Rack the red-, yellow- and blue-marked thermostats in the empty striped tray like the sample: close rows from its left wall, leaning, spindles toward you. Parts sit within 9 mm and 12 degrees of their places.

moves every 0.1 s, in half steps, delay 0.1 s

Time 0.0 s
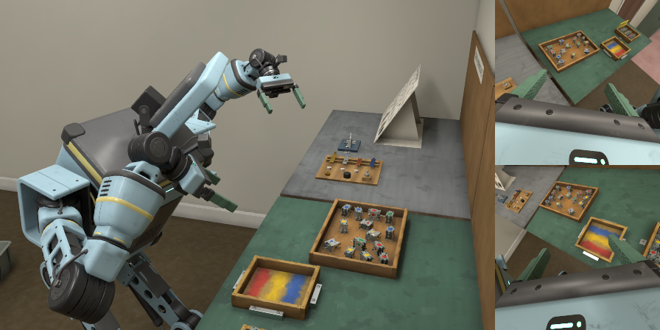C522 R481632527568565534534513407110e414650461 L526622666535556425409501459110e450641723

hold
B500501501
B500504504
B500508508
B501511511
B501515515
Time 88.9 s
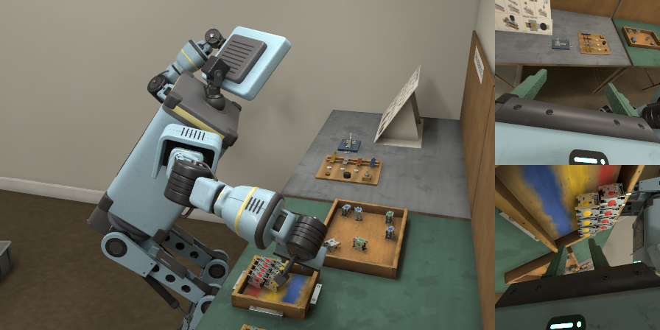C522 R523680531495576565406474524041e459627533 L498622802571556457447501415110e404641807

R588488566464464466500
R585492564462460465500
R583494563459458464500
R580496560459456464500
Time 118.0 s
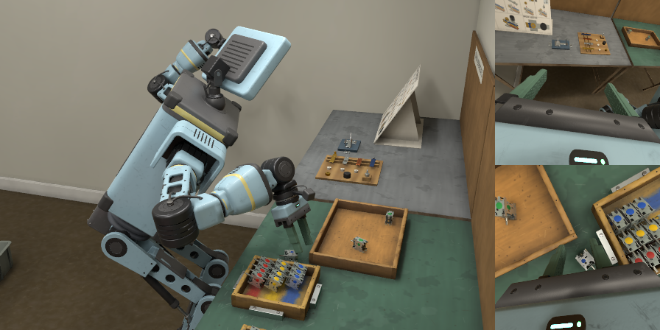C522 R530687557530590467438492422046e452647530 L498622802571556457447501415110e404641807

R494494513476574486500
R484496521472574483500
R475496526470570481500e601416554
R468500529470558483500e592420564
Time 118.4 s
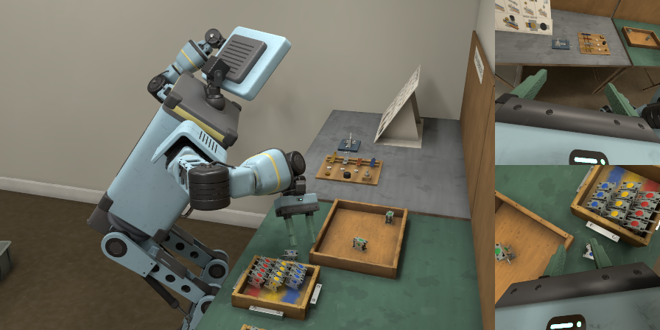C522 R529685560512578438405491470046e473628536 L498622802571556457447501415110e404641807

R467500527476548486500e575434564
R475502518484532491500e550460548
R486504509492516496500e525476527
R492504503497508499500e510484516
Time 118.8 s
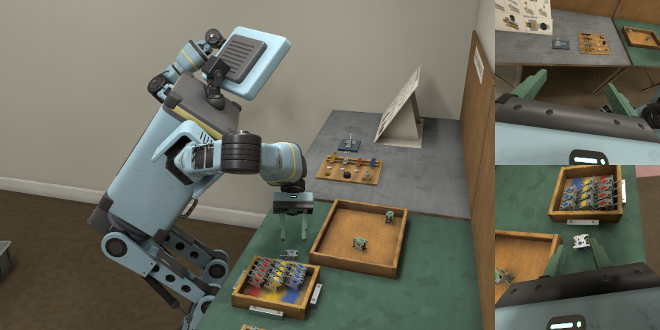C522 R523685565495564423400499506046e490614549 L498622802571556457447501415110e404641807

R498502501e504486511
R500502500
hold
hold
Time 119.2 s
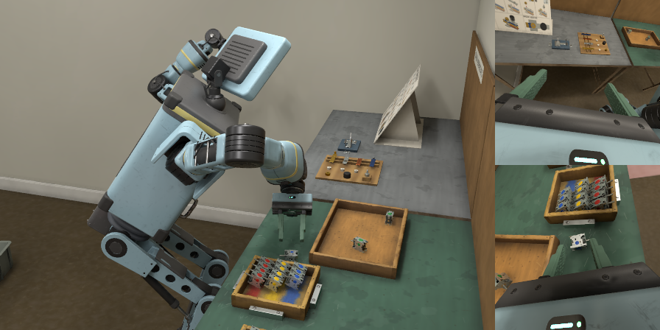C522 R522686565492563422400500510046e491611551 L498622802571556457447501415110e404641807

R500514494e505496507
R500526487e505490509
R500528487e507498506
R499524492
